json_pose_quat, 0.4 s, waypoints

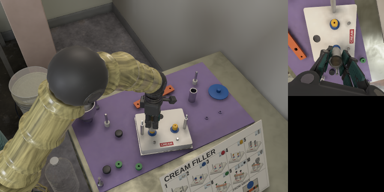R 612 -375 127, 0 0 -100, -90 -43 0, 29. Base. Camera 27 -761 1132, 51 38 -77, 59 -81 0
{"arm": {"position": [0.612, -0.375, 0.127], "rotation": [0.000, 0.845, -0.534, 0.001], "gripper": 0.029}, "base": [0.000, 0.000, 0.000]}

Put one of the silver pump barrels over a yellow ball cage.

{"arm": {"position": [0.613, -0.374, 0.104], "gripper": 0.020}}
